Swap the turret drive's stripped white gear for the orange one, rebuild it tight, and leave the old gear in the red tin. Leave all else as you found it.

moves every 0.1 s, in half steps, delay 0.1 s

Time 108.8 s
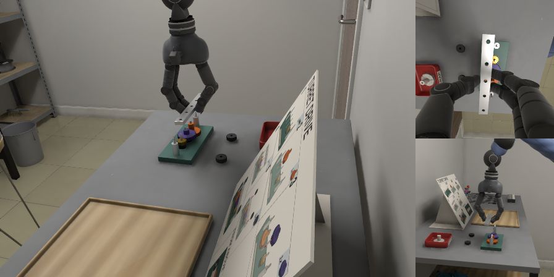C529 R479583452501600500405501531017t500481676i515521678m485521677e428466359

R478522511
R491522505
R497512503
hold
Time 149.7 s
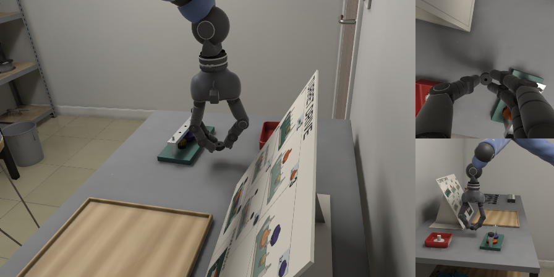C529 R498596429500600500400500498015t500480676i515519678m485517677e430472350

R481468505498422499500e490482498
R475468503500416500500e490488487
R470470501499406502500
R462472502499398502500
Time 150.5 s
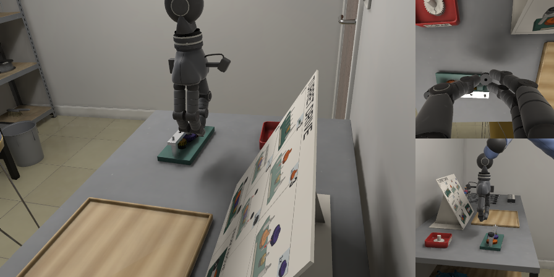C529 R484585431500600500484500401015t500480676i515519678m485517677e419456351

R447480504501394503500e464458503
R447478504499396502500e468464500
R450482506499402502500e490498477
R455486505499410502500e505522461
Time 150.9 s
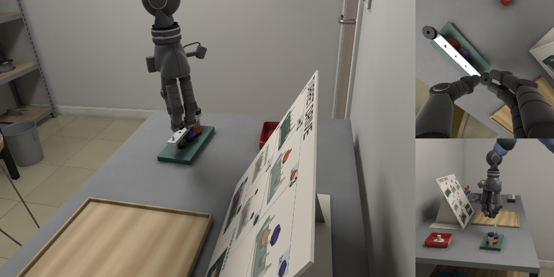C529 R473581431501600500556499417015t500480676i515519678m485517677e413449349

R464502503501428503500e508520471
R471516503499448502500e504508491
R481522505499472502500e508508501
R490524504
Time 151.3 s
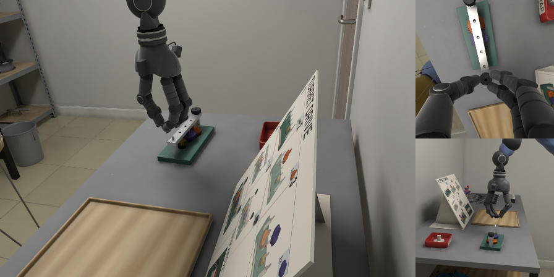C529 R467584431500600500583500445015t500480676i515519678m485517677e413451346

R497514501
hold
R499496502501500498500
hold
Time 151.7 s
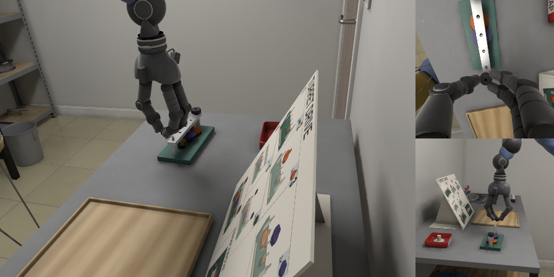C529 R467586431500600500584500445015t500480676i515519678m485517677e414452346

hold
R497498501
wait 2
R507500514
R514504525
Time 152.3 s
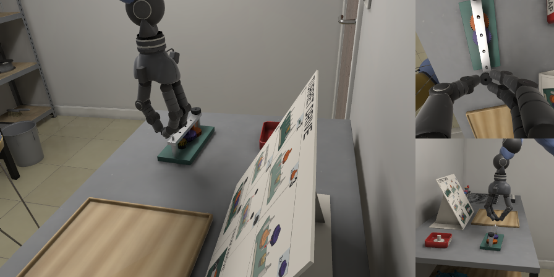C529 R467586431500600500584500445015t500480676i515519678m485517677e415452346

R513510522
R504516512
R500516504
R499512502
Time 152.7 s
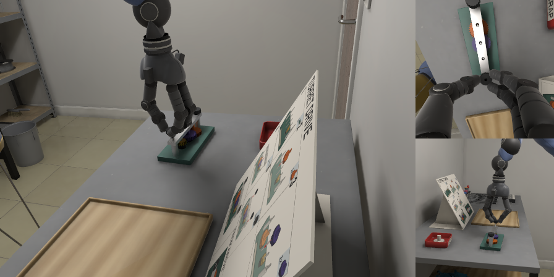C529 R469589435500600500584500445015t500480676i515519678m485517677e418454349

R497506501
hold
hold
hold
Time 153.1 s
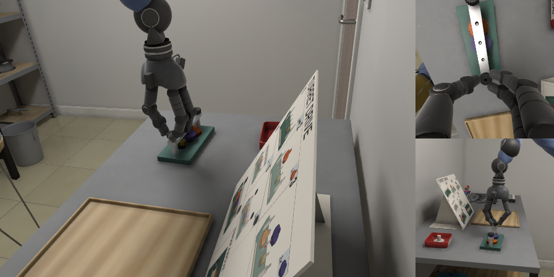C529 R469591435500600500584500445015t500480676i515519678m485517677e418455349

R497500501
R497504501500506500500
R499504504500542500500
R499502504500580500500e517526490
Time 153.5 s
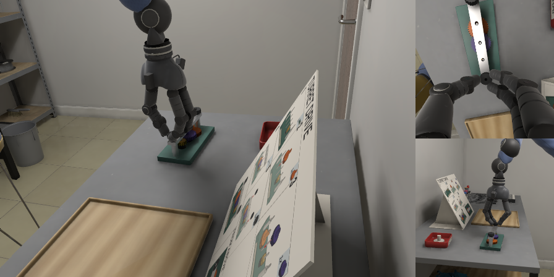C529 R470591435500600500581500442015t500481676i515519678m485516677e419456349

R499502504500600500500
R499500504500606500500
R499500504500606500500e519532486
R499500504498606499500
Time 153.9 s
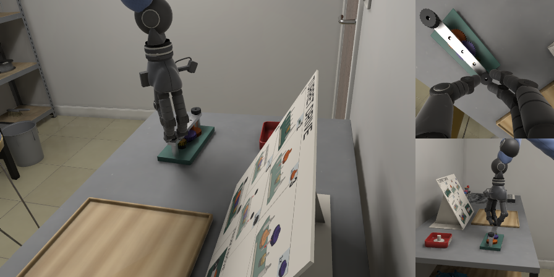C529 R470591435500600501524501403015t500481676i515519678m485516677e422462345

R497500503498606499500
R497502503501606498500
R497500501501606498500e516532487
R497500501500606500500
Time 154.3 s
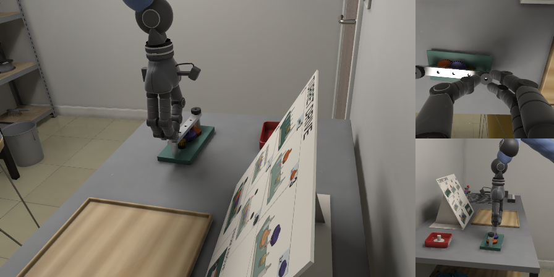C529 R470591435501600501451501413015t500480676i515519678m485516677e425468342

R497500503500604500500e514528493
R497500501500602500500
R497500503500602500500
R497500501500602500500e516530493
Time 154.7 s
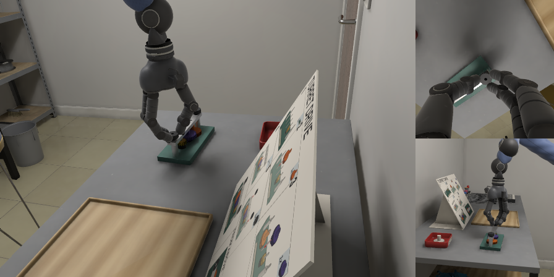C529 R471591435501600500405501469015t500480676i515518678m485515677e427473340

R497500501500600500500
R495500502500600500500e511526494
R495500502502600501500
R495500502502602501500e512528492
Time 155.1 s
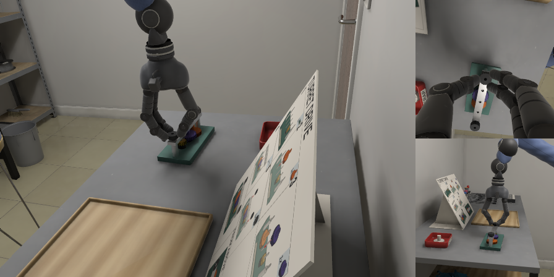C529 R471591435501600500408501539015t500479676i515518678m485515677e429478338

R496500500500602500500
R495500502500600500500
R495500502502600501500e509526493
R495500502502602501500
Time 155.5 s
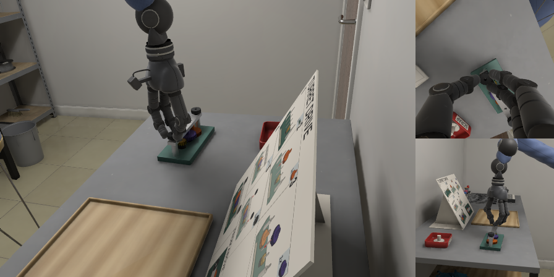C529 R471591434501600500456501590015t500479676i515518678m485515677e431482336

R495500502502602501500
R495500502500600500500e509526493
R494500504500596500500e503510497
R494500504500594500500e495488502
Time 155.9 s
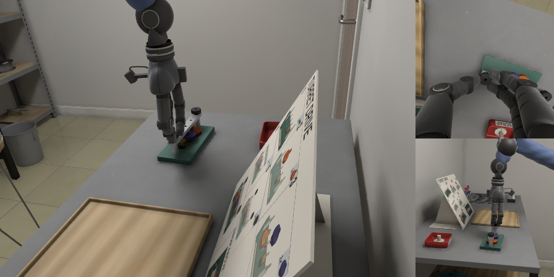C529 R471591434500600500526500596015t500479676i515518678m485515677e432485336

R494500504503596499500e496492499
R494500504503598499500
R494500504503600499500
R493500506500600500500e509524495
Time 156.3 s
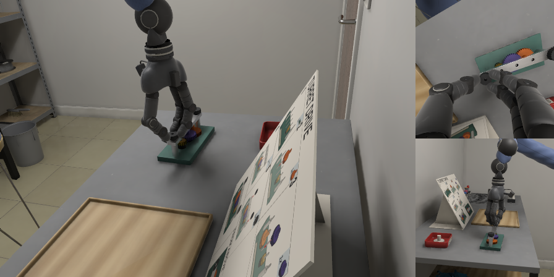C529 R470592434500600500582500558015t500480676i515518678m485516677e432486335

R495500507500580500500t500505498i500495498m500497499e504508501
R496500505500542500500t500499500i500499500m500499500e499496502
Rt500498500i500501500m500501500
Rt500497500i500502500m500502500
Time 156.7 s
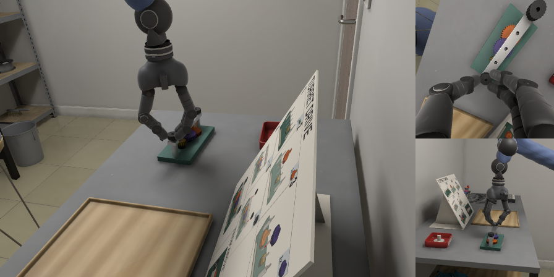C529 R470592434500600500599500516017t500479676i515520678m485517678e432485335

Rt500496500i500503499m500503499
Ri500502500
R499498504t500499500i500502500m500502500
R499496504500480500500t500501500i500501500e497494501
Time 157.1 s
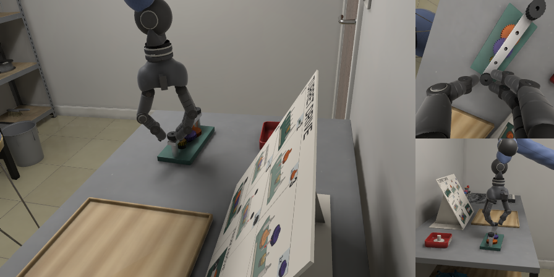C529 R470592434500600500599500516023t500475676i515522678m485520677e432485335

R499496502500440500500
R499496502500410500500e492484503
R500496500500400500500
R499494502500400500500i500501500e493482506
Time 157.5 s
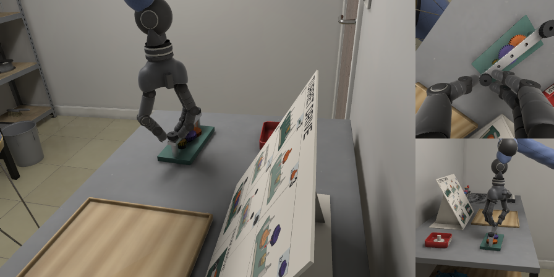C529 R470592434500600500581500558023t500476676i515523678m485521677e431482336

R499496502497400501500t500499500m500502500
R499496502497400501500e494480510
R501496503500400500500m500502500
R499496502500400500500e491480505
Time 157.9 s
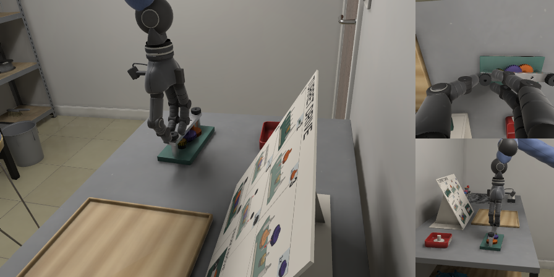C529 R470591435500600500522500597025t500475676i515524678m485522677e429477338

R499498502500400500500
R499498504500400500500t500499501m500501501e493478512
R499498504499400502500
R499496504500400500500
